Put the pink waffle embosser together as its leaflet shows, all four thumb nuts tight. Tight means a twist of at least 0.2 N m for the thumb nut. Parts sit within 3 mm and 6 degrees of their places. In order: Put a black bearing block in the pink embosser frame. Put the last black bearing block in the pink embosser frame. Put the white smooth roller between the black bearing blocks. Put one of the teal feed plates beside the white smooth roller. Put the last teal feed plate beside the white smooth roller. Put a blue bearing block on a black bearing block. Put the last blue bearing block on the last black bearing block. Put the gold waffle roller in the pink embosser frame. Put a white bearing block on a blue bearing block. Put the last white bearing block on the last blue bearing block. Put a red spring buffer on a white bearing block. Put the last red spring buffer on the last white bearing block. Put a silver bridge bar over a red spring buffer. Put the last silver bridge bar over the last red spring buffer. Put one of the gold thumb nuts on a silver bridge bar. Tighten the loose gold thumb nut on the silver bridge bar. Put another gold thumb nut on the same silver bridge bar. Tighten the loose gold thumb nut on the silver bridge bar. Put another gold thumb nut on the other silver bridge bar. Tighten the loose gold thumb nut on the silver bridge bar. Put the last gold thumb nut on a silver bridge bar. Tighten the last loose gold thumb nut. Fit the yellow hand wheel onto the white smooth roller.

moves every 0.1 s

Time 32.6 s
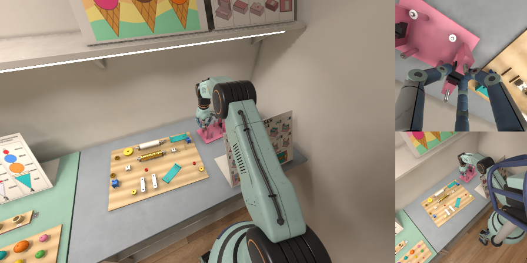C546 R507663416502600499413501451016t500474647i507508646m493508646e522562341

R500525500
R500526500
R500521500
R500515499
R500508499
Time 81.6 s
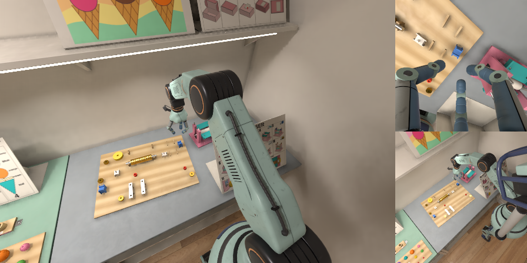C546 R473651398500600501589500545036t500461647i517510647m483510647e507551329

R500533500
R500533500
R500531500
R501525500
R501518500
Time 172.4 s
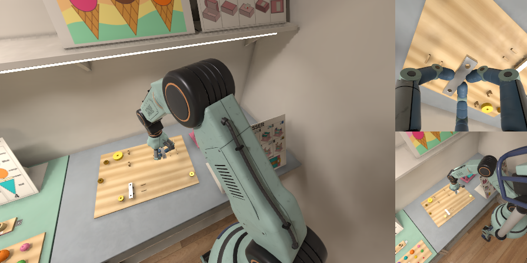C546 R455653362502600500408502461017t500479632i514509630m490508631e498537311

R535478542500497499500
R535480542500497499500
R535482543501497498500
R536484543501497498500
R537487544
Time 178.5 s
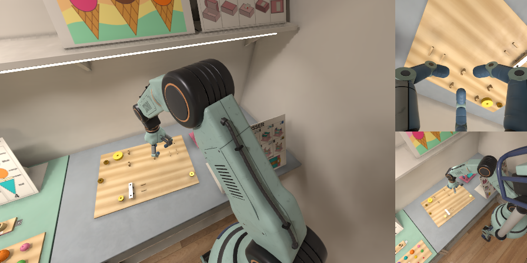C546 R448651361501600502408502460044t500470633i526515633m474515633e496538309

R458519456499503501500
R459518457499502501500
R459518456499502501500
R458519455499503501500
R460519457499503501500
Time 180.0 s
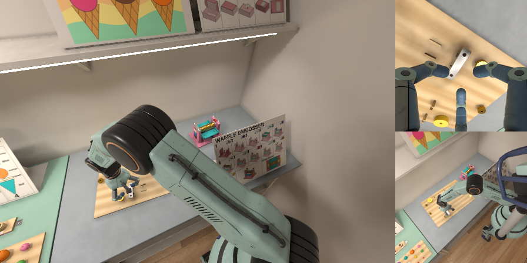C546 R413674324500600500406500467044t500470633i526515633m474515633e471553296

R503516496499501500500
R502520496
R501520498
R500516499
R500512500
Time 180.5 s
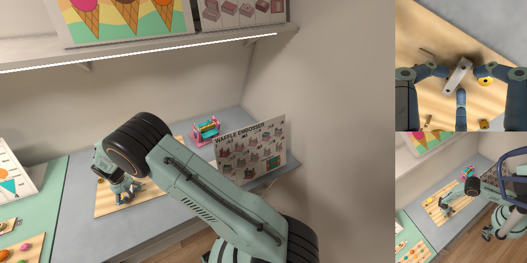C546 R414683323500600499405500468044t500470633i526515633m474515633e468559298

R500506500
hold
hold
Rt500506500i496498500m504498500
hold
Rt500506500i496498500m504498500
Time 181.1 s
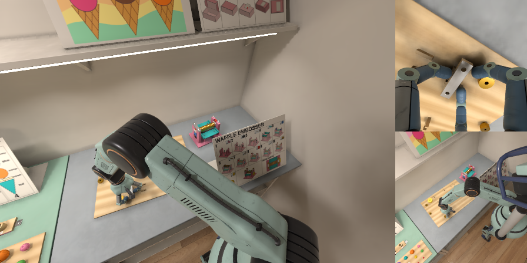C546 R414684323500600499405500468036t500475633i523513633m477513633e468560298

Rt500504500i496498500m504497500
Ri496498500m504497500
Rt500503500i496498500m504497500
Rt500503500i496498500m504498500
Rt500498500i496497500m505498500
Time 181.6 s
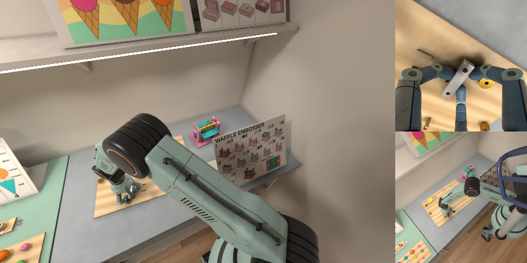C546 R414684323500600499405500468026t500479633i518511633m482510633e468560298

Ri496497500m501500500
Ri495497500m499500500
Ri495497500
Ri495497500
Rt500504498i497498497m504498498
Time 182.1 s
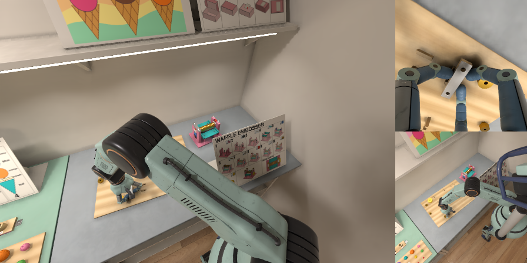C546 R414684323500600499405500468025t500476633i514508634m482510633e468559298

R500500501t500506497i495497495m507496496
R500493501t500508496i492495493m510495494
R500484501t500505497i492495494m506496496
R500475501t500505497m503496498
R500472500t500504498i501497500m498498501
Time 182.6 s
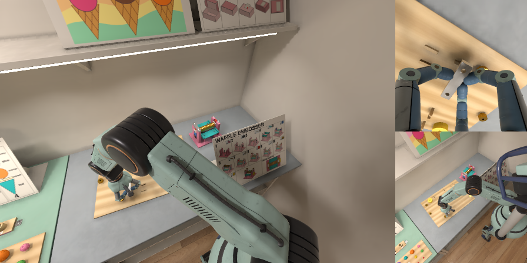C546 R414677323500600500405500468015t500478632i508508629m489508629e470555297

R500476500
R500483500i503497501
R499491500t500505497i502496500
hold
R500500500
hold
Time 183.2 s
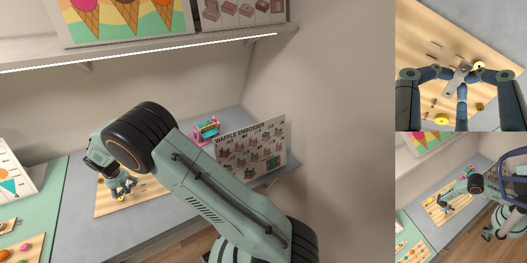C546 R414671323500600499405500468016t500478632i510508630m488509630e472551296

R502499502
R510495510
R520490519500499500500
R532484529
R540481536501499499500t500506496i502496500m498497500
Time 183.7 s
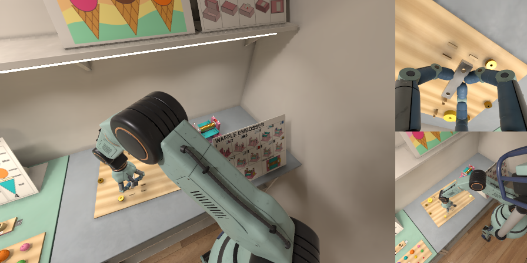C546 R422666330500600499406499467016t500478632i510508630m488509630e478546299

R542479539501498499500
R542479539501498499500t500507496i501495500m499496500
R543479540t500507496i500494499m500495499
R542480539501499499500
R543479540501498499500
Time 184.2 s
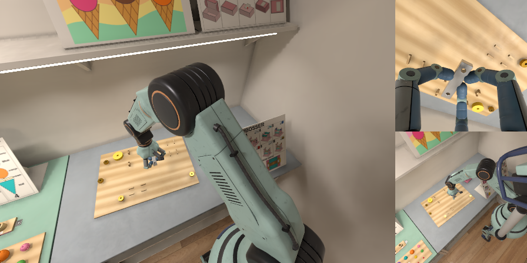C546 R446655352500600501407500464016t500479632i510508631m488508631e494537306

R542480538t500506496i501495499m499496499
R542480539501498499500i500494499m500495499
R543480540i501495500m499496500
R544482540501499499500i501495499m499496499
R544485540501498499500
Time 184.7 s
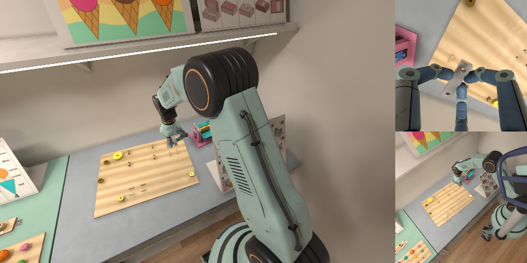C546 R469644373500600502408501461016t500478632i510507631m488508631e507533312

R544488541m499495499
R544490540501499499500m498496500
R545493541501498498500t500505497i502496500
R545496541
R545499541501499499500t500506496m499496499
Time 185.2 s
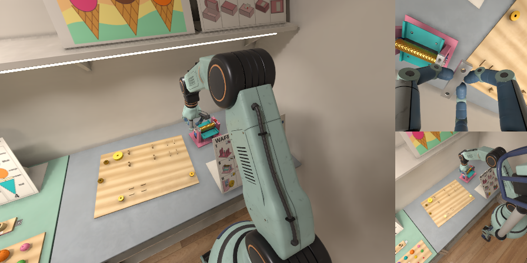C546 R491640393502600503409503458017t500478632i510507631m488508631e518536322

R545499542501498499500t500508496i501495499m500496499
R545500542t500507496m499496499
R544501540502499500500m500496499
R543505538502499500500i500495499
R539509535501498499500
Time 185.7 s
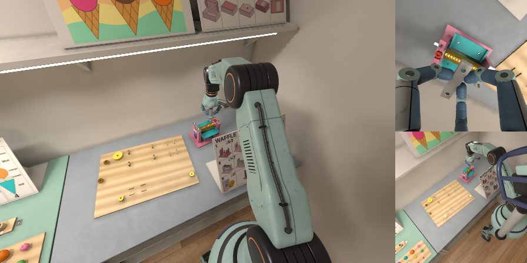C546 R516640415502600504410503456016t500478632i510507631m488508631e529548334

R526519524i501495499
R514527513
R505525505
R502519501i502496500m498496500
R500510500t500505497i502497500m498497500
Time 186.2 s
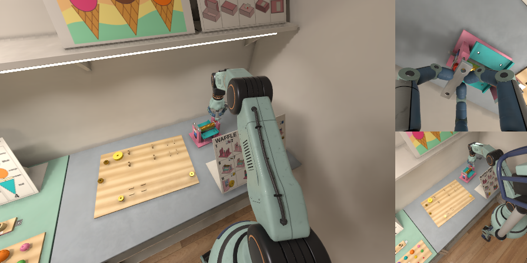C546 R527651424502600504411504455016t500478632i510507631m488507631e532559341

R500503500501500500500
hold
Rt500506497
hold
R499503500498499502500
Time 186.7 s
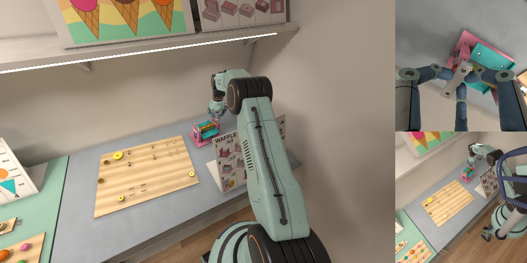C546 R527652424502600505411504455017t500478632i510507631m487508631e532559341

R499506500497498504500
R500507500498498503500
R500506499499499501500
hold
R500501500
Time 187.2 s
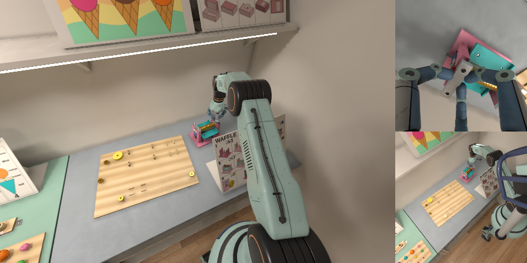C546 R526655424499600502412500452017t500478632i510507631m487508631e533562342

hold
hold
R500505500
R500510500
R500511500
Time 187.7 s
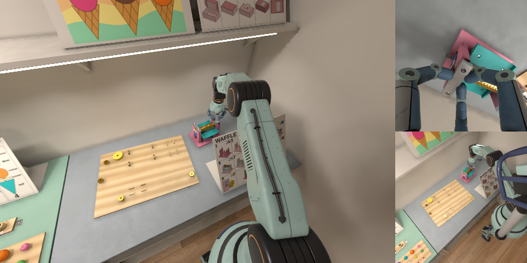C546 R526657424499600502412500453017t500478632i510508631m487508631e533563343

R500508500
hold
hold
hold
hold
Rt500503499i501498500m499498500
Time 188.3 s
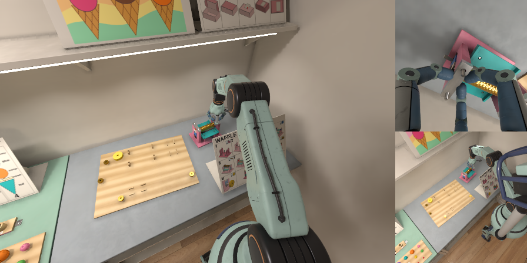C546 R526659424499600502412500453017t500478632i510508631m487508631e533564343

Rt500501500i499500500m501500500
Rt500498500i502501500m498501500
Rt500496499i504502500m496502500
Rt500495500i505502500m495502500
Rt500497500
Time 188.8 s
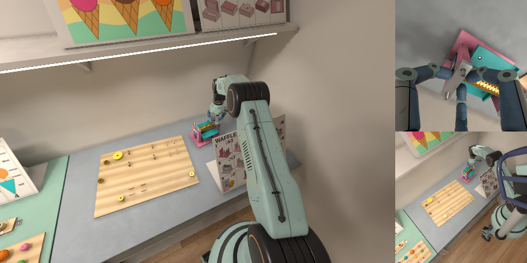C546 R526659424499600502412500453024t500474632i513509631m484510631e533564343

Rt500501501i506503501m496502501
Rt500503500i506502501
Rt500503500m497501501
hold
hold
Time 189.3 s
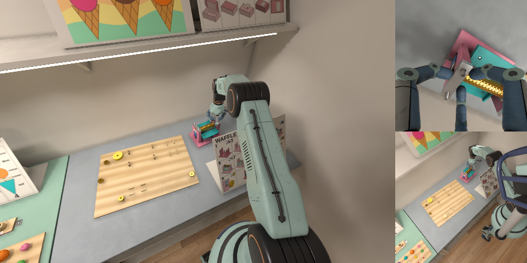C546 R526659424499600502412500453031t500476632i520512632m480511632e533564343

Ri501500500
hold
hold
R500490500
R500479500
R500473500
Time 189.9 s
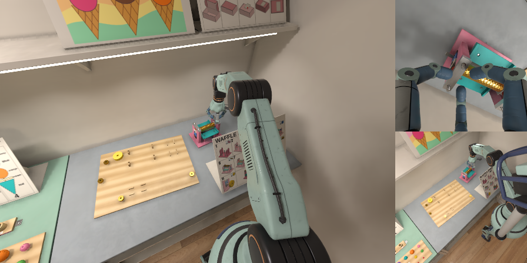C546 R526653424499600502412500452031t500476632i521512632m480512632e533562342

R500473500
R500478500
R500486500
R500493500
hold
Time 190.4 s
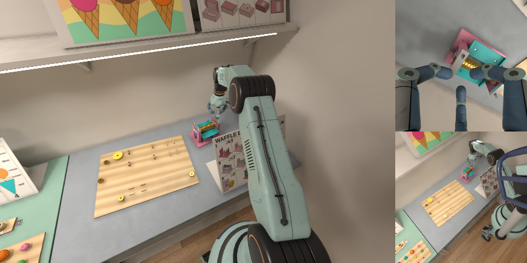C546 R526645424499600502412500452031t500476632i521512632m480512632e534557340

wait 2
Rt500498503i502501503m497502503
Rt500486511i513507511m487508511
Rt500467516i531518516m469518516
Rt500456512i541524512m459524512
Rt500461505i537522504m463521504
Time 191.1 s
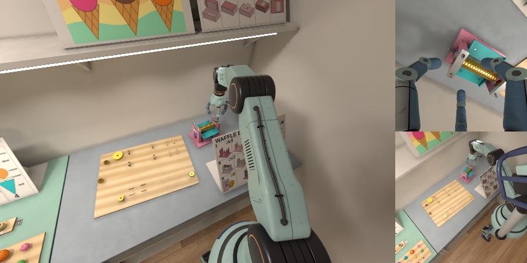C546 R526645424499600502412500452093t500446648i547527649m453527648e534558340

Rt500472498i524514498m476514498
hold
hold
hold
R492490493500498500500t500512500i490494500m510494500
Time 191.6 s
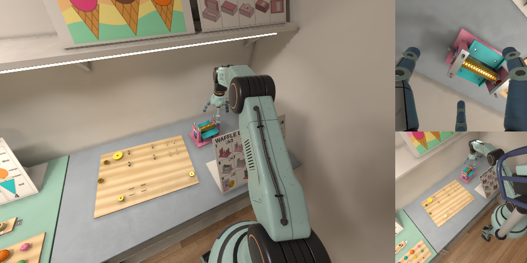C546 R526645424499600502412500452142t500418646i571541647m429541647e534558340

R482480484500495500500t500515500
R469483472500492499500t500512500m510494500
R459494463499489499500t500507500i492495499m509495500
R455499459499488500500t500504500i491495500m510494500
R454500458500488500500t500504500i491495500m510494500
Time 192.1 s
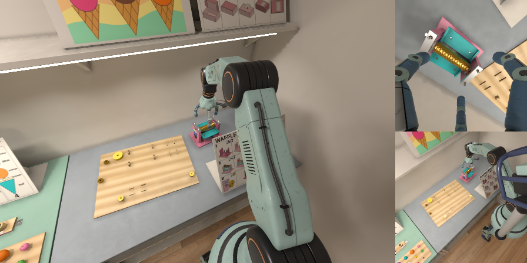C546 R509639408499600502421500439113t500435647i556532647m445532647e526543330

R454500458500487500500t500505500i490494500m509495500
R454500458499487500500t500507500i491495500m510495500
R453502458499487500500t500508500i491495500m510494500
R453504457499488500500t500508500i490494500m510494500
R454506458499488500500t500508500i490494500m510494500
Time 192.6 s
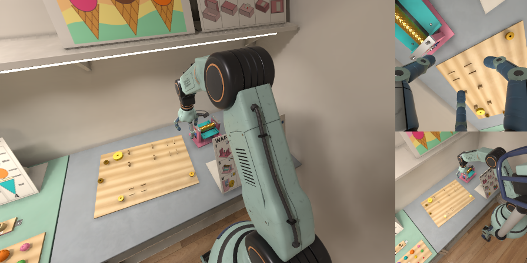C546 R486640388499600502436501423088t500443647i544526647m458525647e514534317

R455508458499488500500t500508500i490494500m510494500
R455510459499488500500t500508500i489494500m511494500
R455512459499488500500t500511500i489494500m511494500
R455514459500487500500t500512500i489494500m505497500
R455515459500487501500t500512500i495497500m505497500
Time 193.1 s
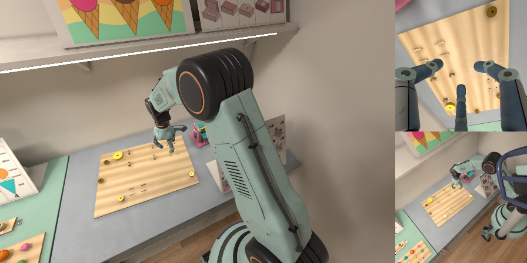C546 R461645365500600501455501411056t500457647i529517647m473516647e502533308

R455515459499488501500t500513500i496497500
R455515459499488500500t500503499i495497498m506496498
R456515459499488500500t500510496i485491493m516491493
R455515458499488501500t500504499i496498499m504498499
R455515459500488501500t500510498i492495497m508495497
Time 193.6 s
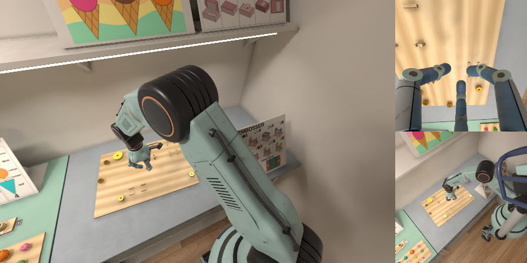C546 R434655341500600500479500402025t500473645i515509643m485509643e488538301

R456515460500488500500t500499502i508505503m492505503
R456515459499488500500t500498502
R457516460499488501500t500497502
R463519466500490501500
R472523473500492501500
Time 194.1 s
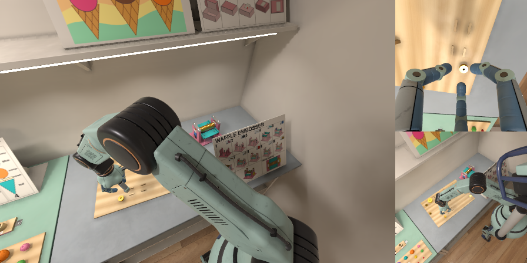C546 R411664320501600500501500400037t500473647i523513646m477513646e473548293

R484523485
R494518495
R499510499
R500503500
hold
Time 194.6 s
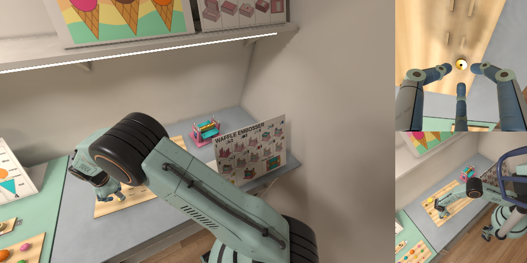C546 R406671316500600500505500400038t500473647i523514646m477514646e468554291

R500500501500499500500
hold
R500500500500500500500
R500501500
R500508500
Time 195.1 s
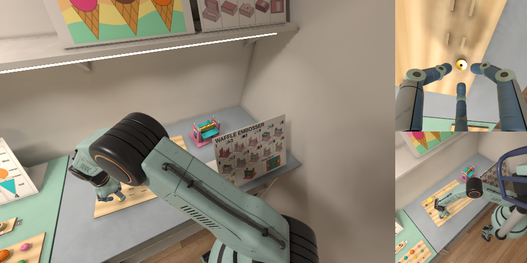C546 R406672316500600500505500400038t500473647i523514646m477514646e468554292

R501515500
R501518500
R501518500
R500514500
R500510500
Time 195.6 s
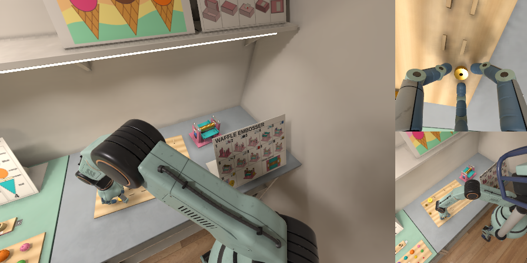C546 R406680316500600500505500400038t500473647i523514646m477514646e465559293

hold
R500502499
hold
R500500500
Rt500506500i497498501m503498501
hold
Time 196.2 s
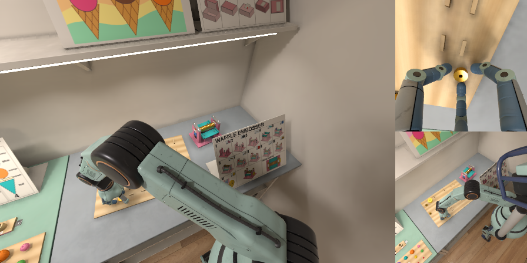C546 R406681316500600500505500400038t500473647i523514646m477514646e465560293

Rt500506500i496498500m504498500
Rt500506500i495497500m505497500
Rt500505500i495497500m505497500
Rt500506500
Rt500501500m501499500
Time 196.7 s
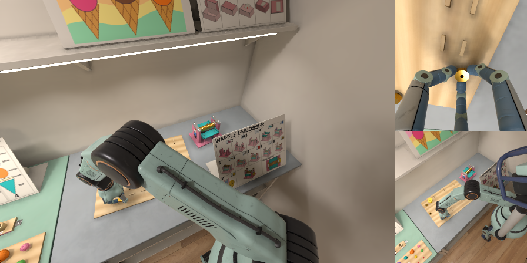C546 R406681316500600500505500400023t500483648i518510647m482511648e465560293

Rt500506497i493496496m507495496
Rt500511494i486492492m514491492
Rt500515492i482489489m519489489
hold
hold
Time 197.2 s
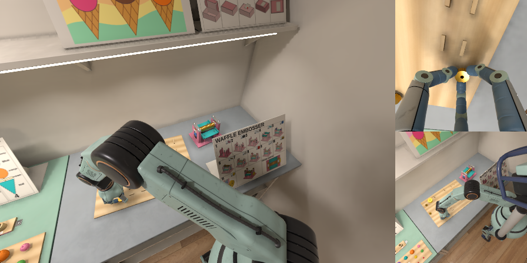C546 R406681316500600500505500400020t500484646i516509646m484510646e465560293

R500492500
R500484500
R500476500
R500471500
R500475500
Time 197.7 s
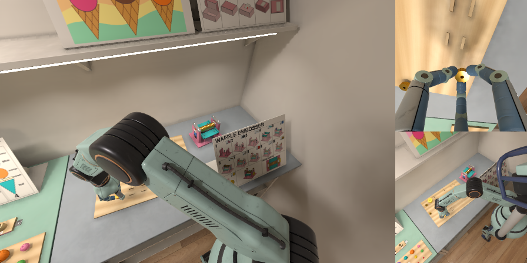C546 R406670316500600500505500400020t500484646i516509646m484510646e468554291

R500483500
R500492500
hold
R500500500
hold
R502499502499501500500
